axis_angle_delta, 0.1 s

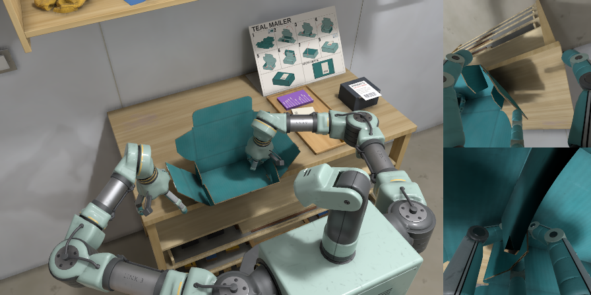R 599 -108 17, 26 3 -96, 15 99 7, 0, tips 0 -7 144, 4 7 145, -6 5 145. L 494 250 122, 18 -21 -96, -3 98 -22, 132, tips 0 74 147, 64 -37 147, -64 -37 147. Base. Camera -318 356 1061, 69 -26 -68, -39 -92 -5

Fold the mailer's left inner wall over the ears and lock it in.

right position: 0.0 -0.1 -1.2; rotation: -0.08 0.98 0.19 1.0; gripper: 1.9; thumb: 0.0 1.8 -1.1; index: -2.1 -1.7 -1.9; middle: 2.4 -1.6 -2.0
left position: 0.1 0.2 -3.4; rotation: 0.27 0.94 0.19 0.1; gripper: 11.6; thumb: 0.0 -0.8 -0.1; index: -0.9 0.5 -0.1; middle: 0.9 0.5 -0.1
base: 0.0 0.0 0.0
